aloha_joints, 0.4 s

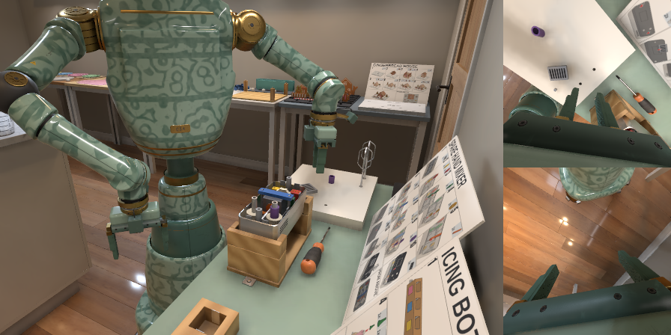R joints 71 25 -119 88 -131 62 -120, 386 -140 774, 0 0 -100, 0 100 0, 110. L joints 22 55 -26 113 101 -122 -28, 382 349 946, 0 -1 -100, 97 -24 1, 31. Torso joints 412. Base. Camera 1118 -67 1283, -88 27 -38, 29 96 0
[0.393, 0.968, -0.452, 1.977, 1.766, -2.135, -0.485, 0.29, 1.243, 0.438, -2.079, 1.538, -2.287, 1.079, -2.092, 1.00, 0.412, 0.000, 0.000, 0.000]

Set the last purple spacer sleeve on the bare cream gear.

[-0.115, 1.188, -0.116, 2.042, 1.659, -1.783, -0.592, 0.29, 1.243, 0.437, -2.079, 1.537, -2.286, 1.078, -2.093, 1.00, 0.412, 0.000, 0.000, 0.000]
